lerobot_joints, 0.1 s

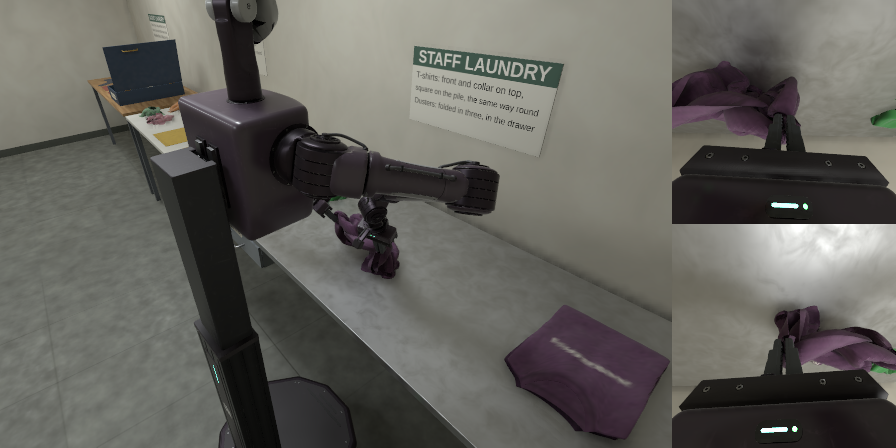R joints 76 40 -111 119 -48 -40 141, 399 -74 971, 36 17 -92, -27 96 7, 4. L joints 66 66 -118 124 -3 -48 93, 416 182 964, 59 -14 -80, 22 98 0, 6. Torso joints 901. Base. Camera -318 -756 1693, 52 66 -54, 77 -64 -4
{"right_j1.pos": 76.2, "right_j2.pos": 39.9, "right_j3.pos": -111.4, "right_j4.pos": 118.7, "right_j5.pos": -48.4, "right_j6.pos": -40.5, "right_j7.pos": 140.7, "right_grip.pos": 4, "left_j1.pos": 65.9, "left_j2.pos": 65.7, "left_j3.pos": -117.9, "left_j4.pos": 124.2, "left_j5.pos": -2.6, "left_j6.pos": -47.7, "left_j7.pos": 93.3, "left_grip.pos": 6, "t1.pos": 900.5, "forward.pos": 0.0, "left.pos": 0.0, "turn_left.pos": 0.0}

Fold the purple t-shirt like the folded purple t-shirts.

{"right_j1.pos": 78.5, "right_j2.pos": 44.1, "right_j3.pos": -111.3, "right_j4.pos": 123.9, "right_j5.pos": -48.1, "right_j6.pos": -45.8, "right_j7.pos": 139.9, "right_grip.pos": 5, "left_j1.pos": 69.1, "left_j2.pos": 70.7, "left_j3.pos": -115.8, "left_j4.pos": 128.8, "left_j5.pos": -8.1, "left_j6.pos": -46.7, "left_j7.pos": 94.2, "left_grip.pos": 4, "t1.pos": 901.6, "forward.pos": 0.0, "left.pos": 0.0, "turn_left.pos": 0.0}
